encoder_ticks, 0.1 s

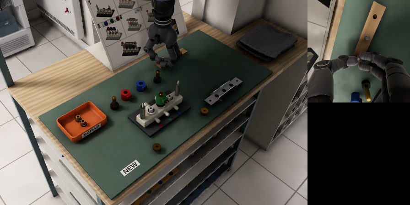R joints 111 25 -127 84 -67 21 -46, 883 -214 23, -2 -4 -100, -98 -22 3, 1, tips 0 -13 158, 15 11 160, -15 10 159. Torso joints 605. Base. Camera 297 534 785, 44 -54 -72, -75 -66 4
3315,2333,598,3007,1289,2289,1529,1,0,-13,158,15,11,160,-15,10,159,605,0,0,2048

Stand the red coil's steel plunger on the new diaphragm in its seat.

3315,2333,598,3006,1289,2289,1529,0,0,-9,156,15,7,158,-15,9,159,605,0,0,2048
